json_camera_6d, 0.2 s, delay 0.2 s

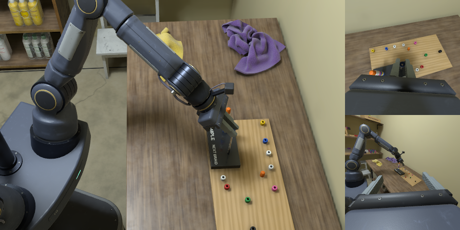R -260 261 780, 64 -52 57, 76 32 -57, 110. L 173 42 1238, 63 60 50, -28 77 -57, 14. Base. Camera 1176, 0 -60 -80
{"right": {"position": [-0.260, 0.261, 0.780], "rotation": [-0.115, -0.794, -0.597, 0.759, 0.318, -0.569], "gripper": 0.110}, "left": {"position": [0.173, 0.042, 1.238], "rotation": [0.726, -0.224, -0.651, -0.276, 0.771, -0.573], "gripper": 0.014}, "base": [0.000, 0.000, 0.000]}

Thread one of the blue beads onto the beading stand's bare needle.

{"right": {"position": [-0.260, 0.261, 0.780], "rotation": [-0.116, -0.795, -0.596, 0.759, 0.317, -0.569], "gripper": 0.110}, "left": {"position": [0.172, 0.045, 1.242], "rotation": [0.725, -0.224, -0.651, -0.276, 0.771, -0.574], "gripper": 0.009}, "base": [0.000, 0.000, 0.000]}
